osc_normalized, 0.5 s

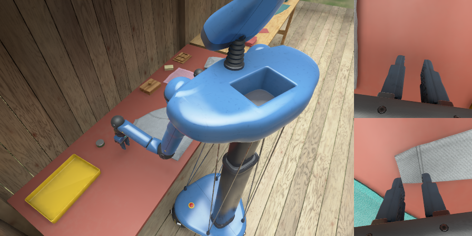R 546 -228 877, 0 1 -100, 26 97 1, 28. L 425 427 892, 0 0 -100, -44 90 0, 27. Base. Camera -502 582 2055, 59 -35 -73, -54 -84 -3

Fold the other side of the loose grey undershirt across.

[0.001, 0.000, -0.008, 0.000, 0.000, 0.000, 0.40, 0.000, 0.000, 0.000, 0.000, 0.000, 0.000, 0.44, 0.000, 0.000, -0.031]
